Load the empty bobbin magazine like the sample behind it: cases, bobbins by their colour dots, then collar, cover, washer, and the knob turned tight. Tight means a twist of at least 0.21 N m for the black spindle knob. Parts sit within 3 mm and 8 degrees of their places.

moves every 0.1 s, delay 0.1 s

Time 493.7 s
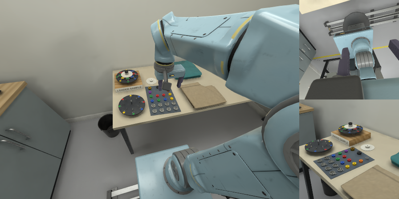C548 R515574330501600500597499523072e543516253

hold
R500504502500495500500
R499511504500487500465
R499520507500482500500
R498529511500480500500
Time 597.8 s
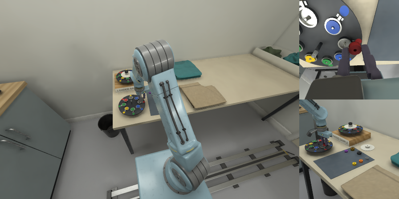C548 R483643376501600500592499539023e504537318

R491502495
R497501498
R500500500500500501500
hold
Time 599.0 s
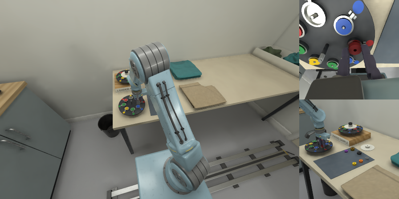C548 R481647375500600500592500539023e503538319

hold
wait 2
R500501500
R500503500500500500510
R500503500500500500505
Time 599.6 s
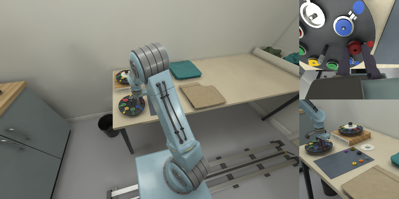C548 R481648375500600500592500539023e502539320

hold
hold
R501499500
R504495501
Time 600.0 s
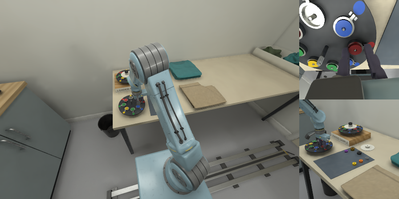C548 R481648375500600500592500539028e502539320

R509491504e502497497
R522491510e508497500
R537493518501501499503e516497507
R543496520
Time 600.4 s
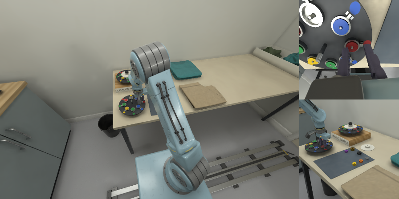C548 R487645378500600500592500539028e506537320

R545499521
R550500523
R551501524
R551503524
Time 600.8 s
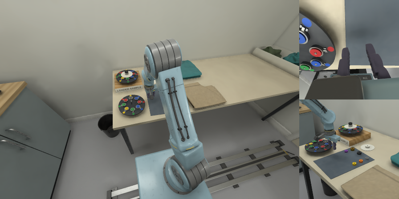C548 R507645387500600500592500539031e517538327

R551504524
R548506522
R547508522
R542510520500500499500
